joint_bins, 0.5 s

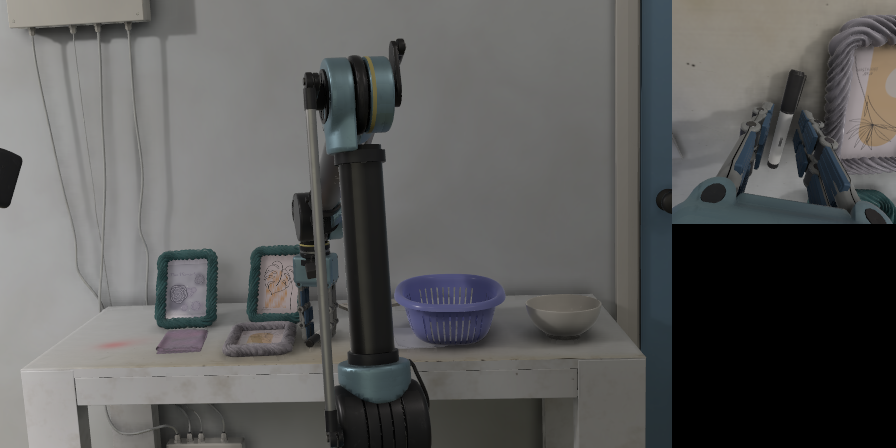R joints -61 8 121 0 90 28, 527 480 24, 0 0 -100, -55 84 0, 35. Camera -573 -937 518, 63 76 -15, 77 -64 -5

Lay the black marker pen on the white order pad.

128 128 128 128 128 128 0
